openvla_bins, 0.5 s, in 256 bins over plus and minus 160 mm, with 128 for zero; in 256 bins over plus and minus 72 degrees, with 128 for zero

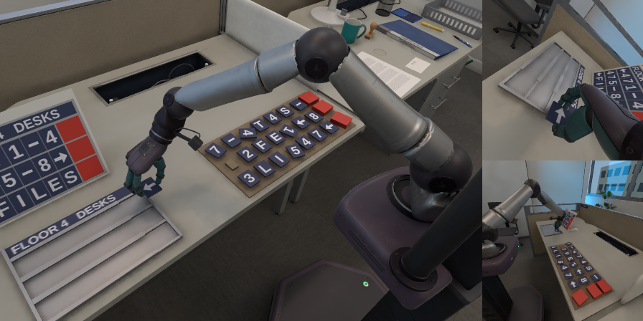R -239 64 921, -10 69 72, -74 44 -52, 39, tips 15 20 125, 24 74 125, 7 75 126, -10 43 56, -22 42 51. Base. Camera 794, 10 -69 -72

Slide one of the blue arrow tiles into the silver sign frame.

105 149 129 128 128 128 65 128 129 128 128 129 128 128 128 128 128 128 128 128 128 128 128 128 128
